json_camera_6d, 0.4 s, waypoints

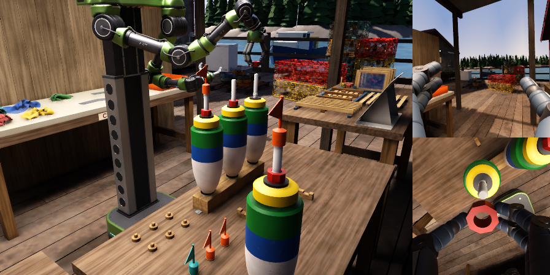R 227 -347 1445, 1 94 34, -90 16 -41, 32, tips 0 -24 145, 12 25 147, -12 24 146. L 29 -447 2002, 22 -66 72, 98 17 -14, 108, tips 0 63 145, 12 -62 147, -12 -62 146. Base. Camera 726, -1 -94 -34
{"right": {"position": [0.227, -0.347, 1.445], "rotation": [0.437, 0.302, -0.847, -0.899, 0.160, -0.407], "gripper": 0.032, "thumb": [0.000, -0.024, 0.145], "index": [0.012, 0.025, 0.147], "middle": [-0.012, 0.024, 0.146]}, "left": {"position": [0.029, -0.447, 2.002], "rotation": [0.027, -0.728, -0.685, 0.976, 0.167, -0.140], "gripper": 0.108, "thumb": [0.000, 0.063, 0.145], "index": [0.012, -0.062, 0.147], "middle": [-0.012, -0.062, 0.146]}, "base": [0.000, 0.000, 0.000]}

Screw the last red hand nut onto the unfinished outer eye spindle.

{"right": {"position": [0.232, -0.323, 1.438], "rotation": [0.430, 0.310, -0.848, -0.903, 0.158, -0.399], "gripper": 0.018, "thumb": [0.000, -0.015, 0.142], "index": [0.012, 0.016, 0.144], "middle": [-0.012, 0.018, 0.144]}, "left": {"position": [0.029, -0.447, 2.001], "rotation": [0.025, -0.728, -0.685, 0.976, 0.166, -0.140], "gripper": 0.108, "thumb": [0.000, 0.064, 0.145], "index": [0.012, -0.062, 0.146], "middle": [-0.012, -0.062, 0.146]}, "base": [0.000, 0.001, 0.000]}
